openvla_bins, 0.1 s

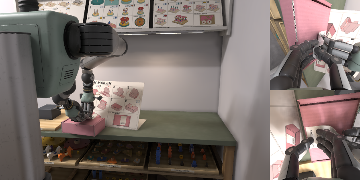R -283 155 1333, -1 98 18, -33 16 -93, 6, tips 0 -12 144, 23 12 147, 0 11 146, -23 12 147. L -311 156 1258, 24 51 82, 20 -86 48, 0, tips 0 6 144, 23 0 145, 0 -7 147, -23 -1 145. Base. Camera 508, -2 -98 -21

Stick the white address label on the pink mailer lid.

128 128 128 128 128 128 15 128 128 128 128 128 128 128 128 128 128 128 128 128 128 128 128 128 128 0 128 128 128 128 128 128 128 128 128 128 128 128 128 128 128
